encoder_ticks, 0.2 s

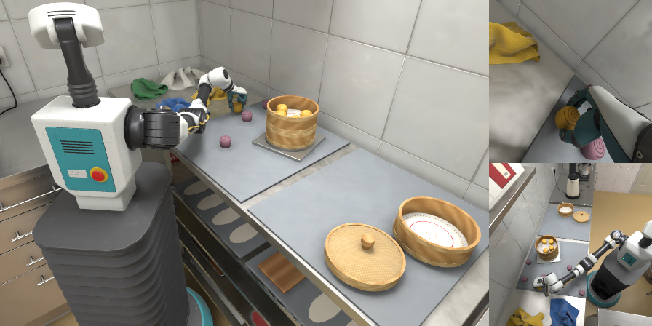R joints 62 2 41 -26 -69 42, 718 -330 48, 6 -6 -100, 75 -66 9, 42, tips 15 18 124, 24 74 125, 6 75 125, -10 40 61, -21 39 55. Torso joints 378. Base. Camera -760 -463 759, 81 5 -58, 7 -100 1
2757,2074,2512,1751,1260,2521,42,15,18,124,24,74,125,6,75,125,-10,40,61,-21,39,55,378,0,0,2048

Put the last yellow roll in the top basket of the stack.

2780,2076,2541,1754,1207,2507,26,15,23,123,23,72,125,6,72,124,-10,41,60,-20,39,54,378,0,0,2048
